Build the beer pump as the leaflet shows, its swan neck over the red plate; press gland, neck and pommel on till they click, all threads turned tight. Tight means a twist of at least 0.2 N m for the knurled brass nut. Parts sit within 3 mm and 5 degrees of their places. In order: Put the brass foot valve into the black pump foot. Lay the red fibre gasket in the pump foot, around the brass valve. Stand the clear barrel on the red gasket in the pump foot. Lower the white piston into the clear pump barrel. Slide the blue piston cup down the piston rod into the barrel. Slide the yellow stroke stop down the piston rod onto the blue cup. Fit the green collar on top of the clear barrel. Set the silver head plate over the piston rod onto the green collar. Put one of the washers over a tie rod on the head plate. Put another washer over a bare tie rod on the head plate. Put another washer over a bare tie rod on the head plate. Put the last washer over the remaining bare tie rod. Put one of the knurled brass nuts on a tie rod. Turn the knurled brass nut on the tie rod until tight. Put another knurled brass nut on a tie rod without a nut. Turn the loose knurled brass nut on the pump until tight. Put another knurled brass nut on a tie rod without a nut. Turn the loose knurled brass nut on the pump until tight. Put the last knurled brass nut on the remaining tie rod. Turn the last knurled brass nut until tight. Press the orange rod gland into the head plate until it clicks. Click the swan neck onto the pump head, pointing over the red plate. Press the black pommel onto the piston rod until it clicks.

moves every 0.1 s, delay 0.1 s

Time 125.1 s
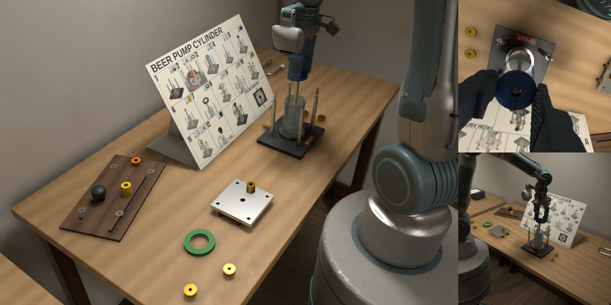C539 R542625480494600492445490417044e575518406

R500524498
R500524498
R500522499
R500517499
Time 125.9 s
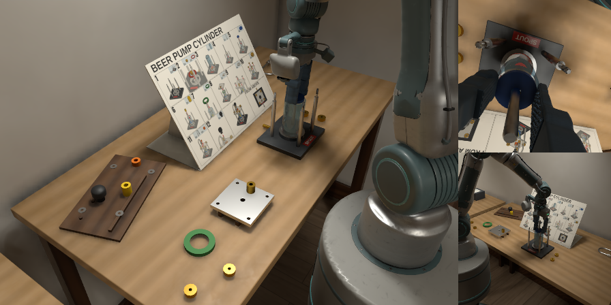C539 R542640480494599492445490417054e573520413

hold
hold
hold
R500499498
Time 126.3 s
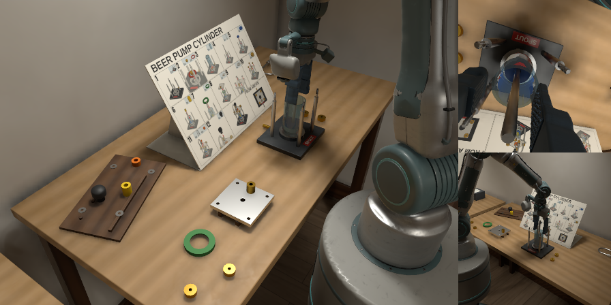C539 R542640480494599492445490417055e572520413

hold
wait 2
R500486499
R500471499
R500457499
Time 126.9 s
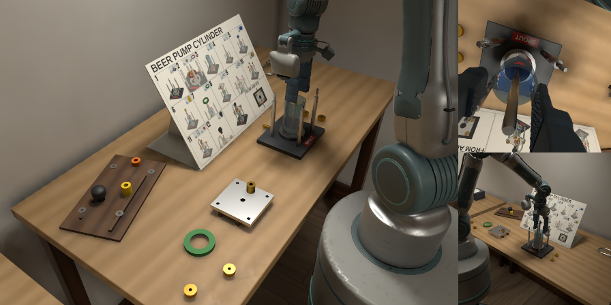C539 R542634480494599492445490417055e574519410

R499452498
R492458495500501500500
R484470490500503500500
R470485484500504499500
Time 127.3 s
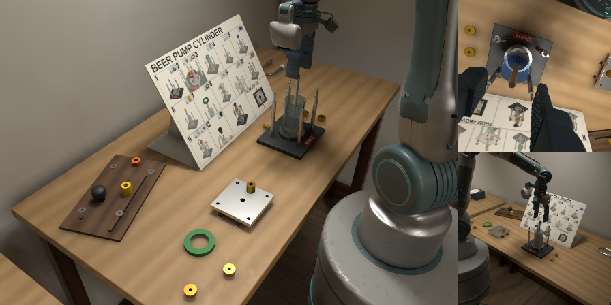C539 R539618478494600492443490418055e576517402

R459496478501506499497
R453506474501507499500
R452513473500507500493
R452518474500506500500
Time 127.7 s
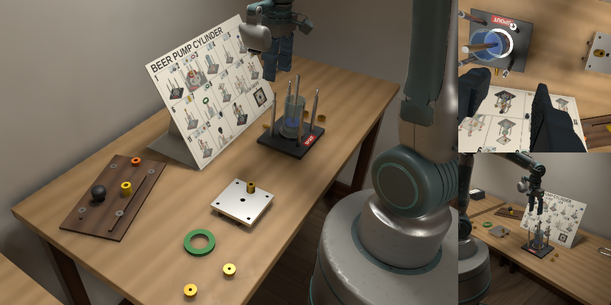C539 R523619470496600494436493423049e573516400

R452520475500506500497
R453521474501507500500
R453521474501507500496
R453521475501507500500
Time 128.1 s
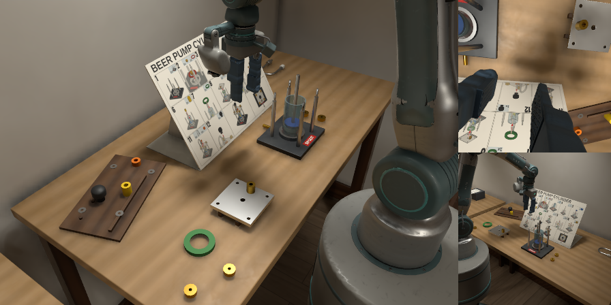C539 R501628458497600496428495430041e562519402

R452521475500507500497
R453521475500507500500
R453521475501506500496
R453521475501506500500
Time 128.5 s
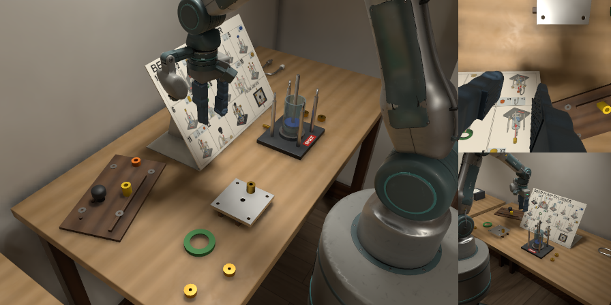C539 R481637448498600497422497438034e549523404

R453521475501507500500
R453522475501507501500
R453522476501507501500
R454523476500506500500
